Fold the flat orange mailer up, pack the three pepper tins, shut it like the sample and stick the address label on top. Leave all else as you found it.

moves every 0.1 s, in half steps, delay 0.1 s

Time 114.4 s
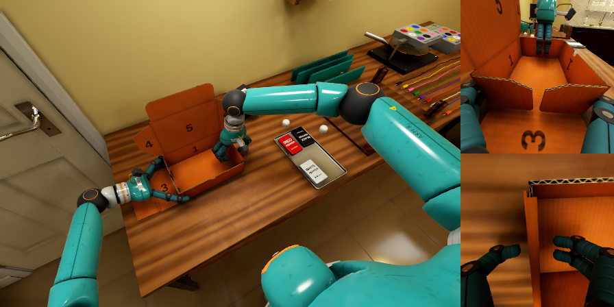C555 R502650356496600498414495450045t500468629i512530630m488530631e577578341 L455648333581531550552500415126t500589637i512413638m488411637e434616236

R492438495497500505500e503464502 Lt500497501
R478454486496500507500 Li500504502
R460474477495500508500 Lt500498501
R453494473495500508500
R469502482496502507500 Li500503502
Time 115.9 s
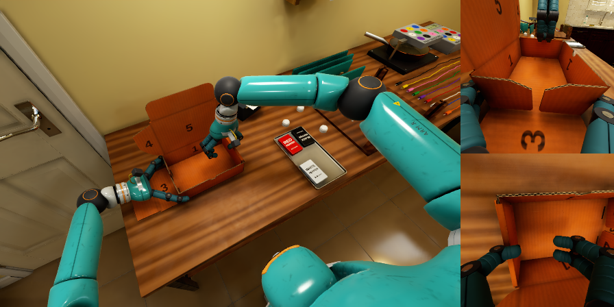C555 R493642351489599494414487451044t500469627i512530630m488530631e573577340 L455648333581531550552500415126t500589636i512411637m488411637e434616236

R500530500 Li500503502
Rt500498505
hold
Rt500498506 Li500504502
R500522500t500497507 Lt500504497i500501499m500497497
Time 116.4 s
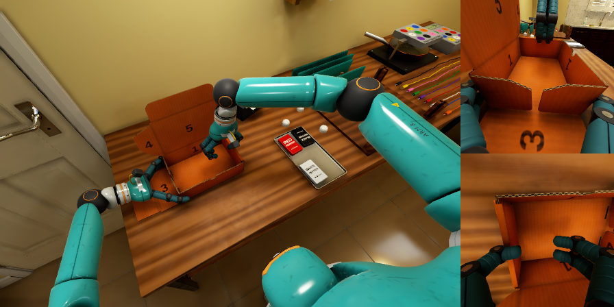C555 R493642351490599495414489451044t500469626i512530630m488530631e572577340 L455648333581531550552500415126t500589637i512410637m488411637e434616236

R500498500 L498498503t500514488i500489493m500487491
R505476503496498502500 L498496503i500487492
R526478514505498489500t500497504 Lt500509492i500488492
R543496525515500476500t500499500e493472496 L500494500i500495496m500496497
R533542519513500480500t500501497 Li500499499
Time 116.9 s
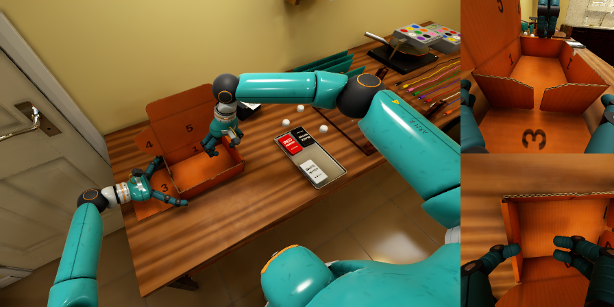C555 R497639353497600498414496450047t500466633i512530630m488530631e572573340 L454648333581531550552500415126t500602626i512398629m488400630e434616236

R510576506 L495502497
R497584498 L470498483501502498500
R489568495500500500500t500501499 L442492468502504497500
R490552496 L429490459502504497500
R495544497 L432492461502504497500
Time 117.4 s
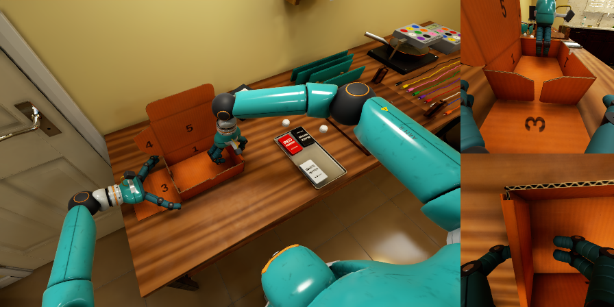C555 R499656354503600502414504450046t500468630i512530630m488530631e568582339 L446646328582529549551500414126t500602625i512398629m488400630e433613236

R498526499 L459496479
Ri500501501 L487500494
Ri500502502m500502502
Rt500501499
Ri500503502m500503502
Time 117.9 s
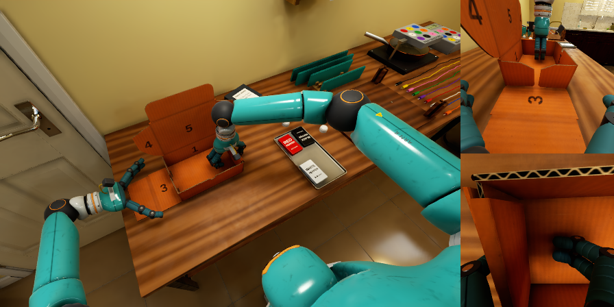C555 R498659354502600502414503450045t500467630i512529629m488529629e568583338 L439646324583528548550500413126t500602625i512398629m488400630e433612238

Rt500502499i500503503m500503503
Ri500504503m500504503
Ri500504504 L496500502
Rm500504504
Ri500505504m500505504
Rt500502500i500505504
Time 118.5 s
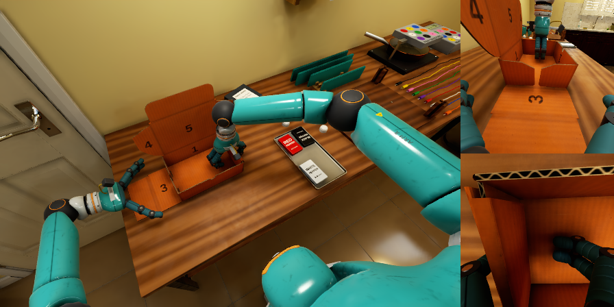C555 R498659354502600502414502450045t500468629i512530630m488530630e568583339 L439646324583528548550500413126t500602625i512398629m488400630e433611238

hold
Ri500505504m500505504 Lt500499501i500501501m500499500
Ri500506504 Lt500493507i500508506m500506505
Rm500506504 Lt500483514i500518513m500517512
Ri500506504 Lt500477517i500524515m500524515
Lt500480513i500521512m500521512
Rm500506504
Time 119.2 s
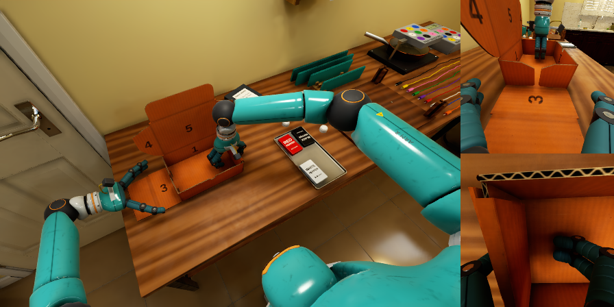C555 R498659354501600502414502450045t500468630i512530630m488530630e569583339 L439646324583528548550500413126t500584641i512417642m488417642e433611238

Ri500507504 Li500506503
Rm500507504
hold
L494496498503504507500t500491500i500509500m500509500
Ri500507505 L484490492508512517500t500488500i500512500m500513500
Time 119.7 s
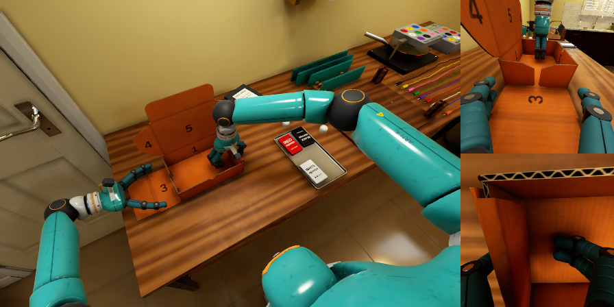C555 R498659354501600502414502450045t500468630i512530630m488530630e569583339 L439646324583528548549501413126t500575645i512426647m488426646e433611238

Rm500507504 L476484489512518526500t500488500i500511500m500512500
Rt500501499 L474482488513520532500t500491500i500511500m500511500
L474484486513520535500t500493500i500511500m500512500
Ri500507504 L473482483515522536500t500494500i500511500m500511500
Rt500501500 L470480483515524536500t500494500i500511500m500511500
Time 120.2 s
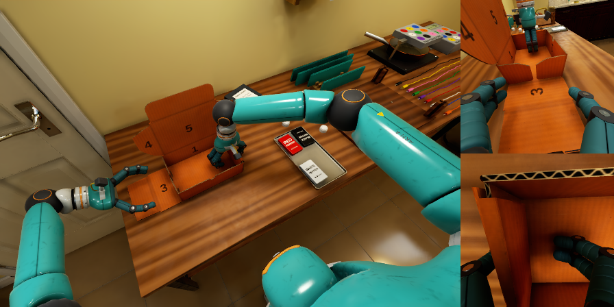C555 R498659354501600501414502450045t500468629i512531631m488531631e569583339 L433642320580546538531522408095t500558646i512446647m488447647e429603238

Ri500508504 L470480483513522535500t500494500i500511496m500512495
Rm500507503 L470480483514522537500t500493500i500511492m500512491e476464478
L473482483514522537500t500492500i500513486m500513485e476466475
Rm500508503 L474482486515524536500t500491496i500510487m500507490e481470478
Rt500500501 L477488488513526535500t500491493i500504493m500503493
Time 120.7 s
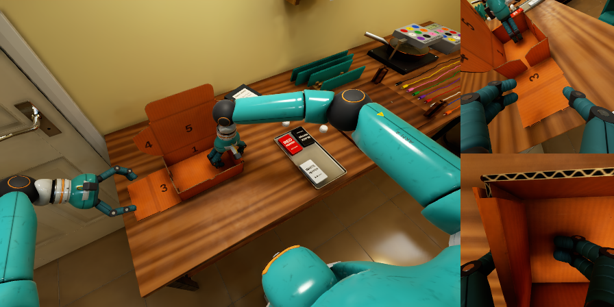C555 R499659354502600502414502450045t500469629i512531631m488531631e569583339 L426636315568567530500541409065t500548646i512465636m488467635e423594233

L479492489513526535500t500491490i500502497m500501497
L480494490513528535500t500489487
L483502494511530535500t500490496i500504498m500503499
L491512499507532533500t500502501i500501500m500501500
L500522504507532530500t500501498
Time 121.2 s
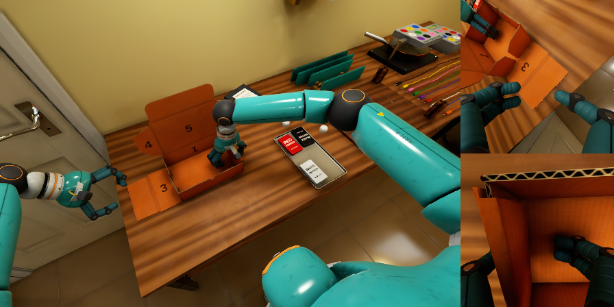C555 R499659354502600502414502450046t500468630i512531631m488531631e569583339 L420636312550584523463545419045t500532633i512470630m488469630e421590230

Rt500499500 L500526507507534530500t500498498i500502500m500503500
Rm500507503 L502528508504534531500t500491497i500506498m500507498
Rt500500499 L505532510502536530500t500499497i500499500m500499500
L507538512502534527500
L505538510502528523500
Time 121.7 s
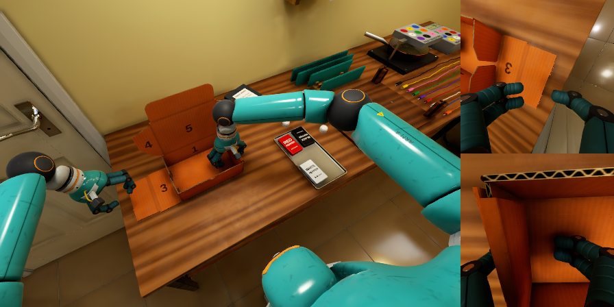C555 R499659354502600502414502450046t500468630i512531631m488531631e569583339 L421643313530594514428532438041t500530630i512472630m488472630e423590234

L505538508501522517500
L503538507499516513500
L501534506501510510500
Ri500508503 L501530503501506506500
L499528502e502504501
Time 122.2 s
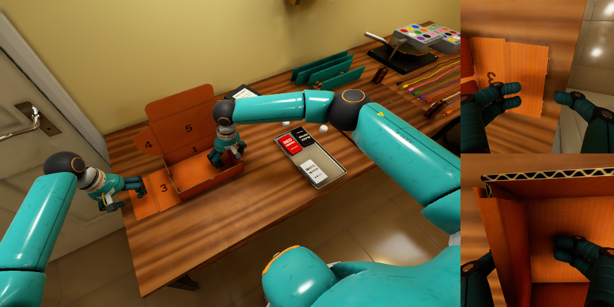C555 R499659354502600501414502450046t500468629i512531631m488531631e569583339 L422653315519598511415522451046t500532629i512469631m488469630e424593235

L499526502
L499518502
L499512502t500500501
R498516499
Lt500501503
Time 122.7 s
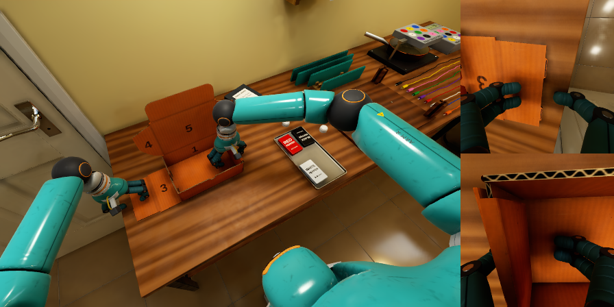C555 R499659354502600502414502450046t500468629i512531630m488532631e569583339 L422656315518598511415521452044t500531628i512469631m488469630e425593236

hold
Rm500506503 L508508505t500502503
L523506512499502497500t500502503
L532506516t500502503
Ri500508504 L526508514
L517508511
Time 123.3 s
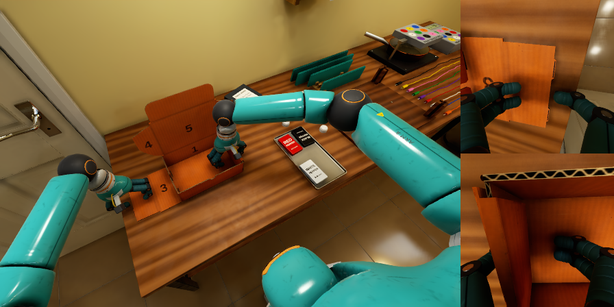C555 R499659354501600502414502450046t500468629i512531630m488531630e569583339 L426656317518598510415520452046t500532629i512469631m488469630e426593238

L512508508
L510508506t500499502
L508506505
L507502504t500496501
L507496504
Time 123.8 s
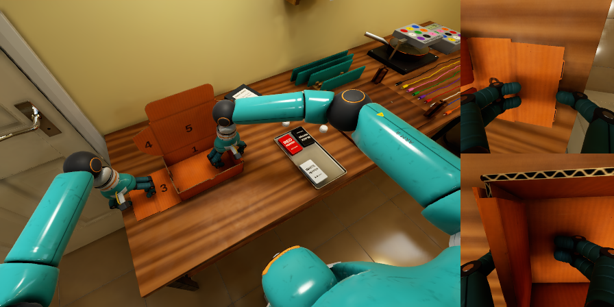C555 R499659354502600502414502450046t500468629i512531630m488531630e569583339 L427655318517598510415520452050t500536631i512469631m488469630e426593238

L507488504t500494500
L507480504t500493499
L508472505t500492498
L512470508502502497500t500492497
L515466510505502492500t500492497
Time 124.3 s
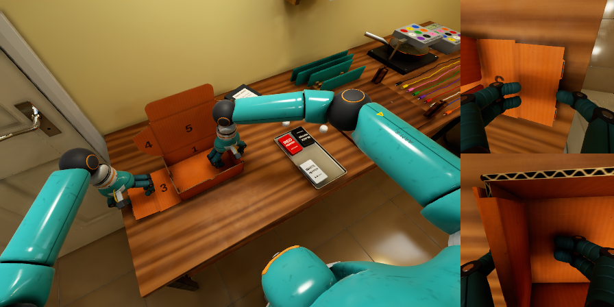C555 R499659354502600502414502450046t500468629i512531630m488531630e569583339 L427650318518598510415521452049t500536632i512469631m488469630e425591238

L519466512507500485500t500491497
L522466514510500480500t500491496
L524466515512500477500
Rm500506503 L529466518512500474500
L532462520511500476500t500501500
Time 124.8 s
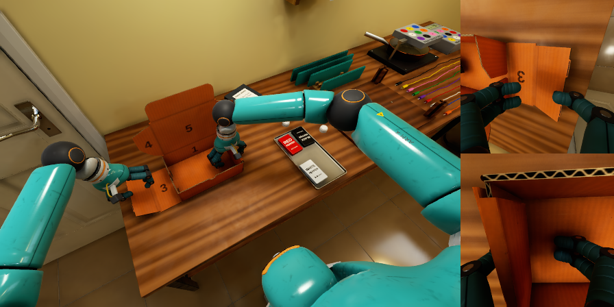C555 R499659354502600502414502450046t500468629i512531630m488531630e569583339 L432640320532593518419537455041t500528628i512469631m488469630e424590236

L539460525510500480500t500504501
L547462527509500487500t500505502
L555466533e508486521
Rm500505503 L560474536
L563484538496500502500
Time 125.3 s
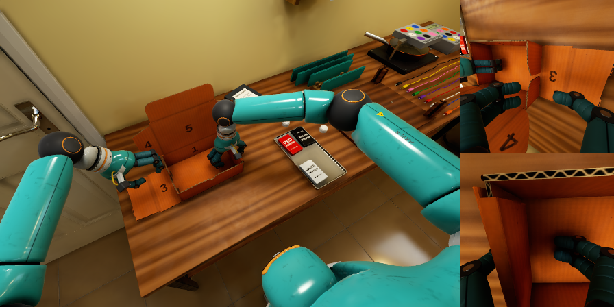C555 R499659354502600502414502450046t500468629i512531630m488531630e569583339 L445630327543587524424550458045t500532630i512469631m488469630e426588241

L565496539496500507500
L535488523496500507500
L479462492497500505500
L432458466
L410486452501500498500
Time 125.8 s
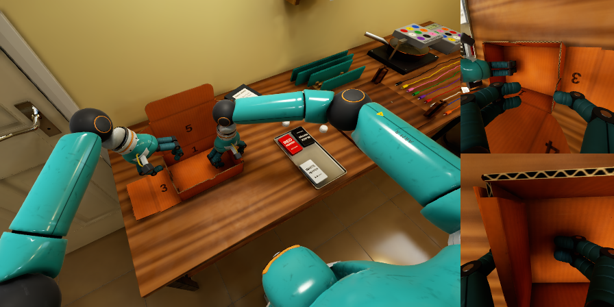C555 R499659354502600502414502449046t500468629i512531630m488531631e569583339 L451623331539590522422545457045t500532630i512469631m488469630e427584244

Ri500507504 L403516448
L400524448500500496500e474504452
L407536452500500496500e480508457
L416556456502500497500e487520465
L433580464502500497500e493534474
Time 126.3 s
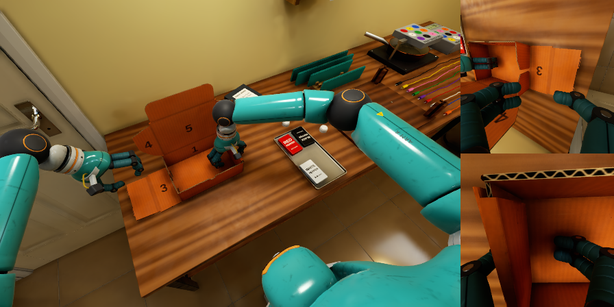C555 R498659354502600502414502450046t500468629i512531630m488531631e569583339 L427628317541588523423547457045t500532630i512469631m488469630e421586232

L450596475503500495500
L472584484500500496500
L489542495
hold
Rm500505503
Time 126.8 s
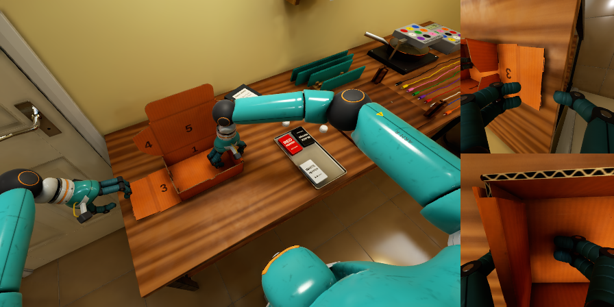C555 R498659354502600502414502450046t500468629i512531631m488531631e569583339 L418645312544586524424550458045t500532630i512469631m488469630e422594230

L499502502
hold
hold
L498504503
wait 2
Ri500508504
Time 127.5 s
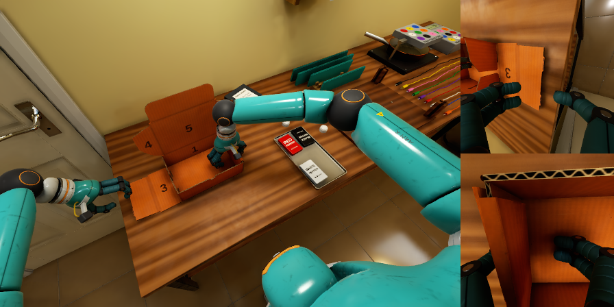C555 R498659354502600502414502450046t500468629i512531631m488531631e569583339 L418645312544587524424550458045t500532630i512469631m488469630e422594230

hold
L501504503498500503500
L513510509489500521500
L524520515480500539500
L523532517480500539500
L514544511486500526500
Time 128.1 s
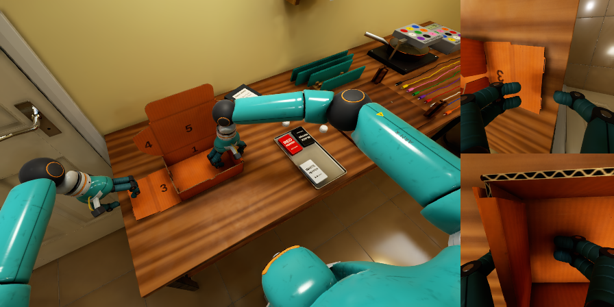C555 R498659354502600502414502450046t500468629i512531631m488531631e569583339 L421649314524596514416528454045t500532630i512469631m488469630e423592234

L506546506491500513500
L501540503
L499524502
hold
hold
